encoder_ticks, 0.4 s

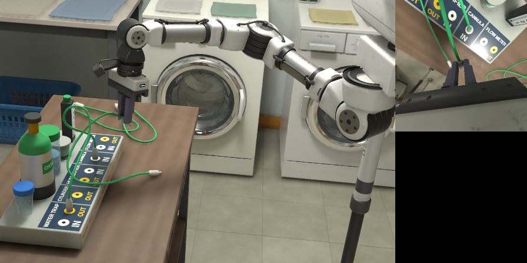R joints 61 106 -87 79 106 -90 -14, 808 -186 1006, 9 6 -99, 55 -83 0, 14. Torso joints 602. Base. Camera 894 1297 1735, -17 -87 -46, -99 16 5
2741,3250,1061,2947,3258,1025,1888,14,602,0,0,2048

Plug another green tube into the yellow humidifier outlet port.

2776,3233,1059,3184,3033,1345,2426,0,603,0,0,2048
